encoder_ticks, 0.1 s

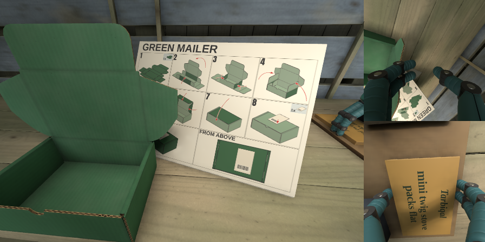R joints 26 81 -30 60 90 -74 -84, 361 -672 807, 0 0 -100, 43 90 0, 110, tips 0 -65 146, 12 62 146, -12 62 146. L joints 75 52 -34 86 74 -91 -140, 598 194 1067, 36 -24 -90, 93 0 37, 30, tips 0 24 146, 12 -23 146, -12 -23 147. Torso joints 480. Base. Head -20 30. Camera 193 -31 1060, 81 -30 -50, -34 -94 0
2342,2969,1708,2728,3070,1206,1095,110,0,-65,146,12,62,146,-12,62,146,2900,2636,1660,3031,2887,1008,451,30,0,24,146,12,-23,146,-12,-23,147,480,0,0,2048,1820,2391

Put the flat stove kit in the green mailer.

2342,2968,1707,2728,3069,1206,1095,122,0,-70,146,12,72,146,-12,72,146,2900,2636,1660,3031,2887,1008,451,30,0,24,146,12,-23,147,-12,-23,147,480,0,0,2048,1820,2391
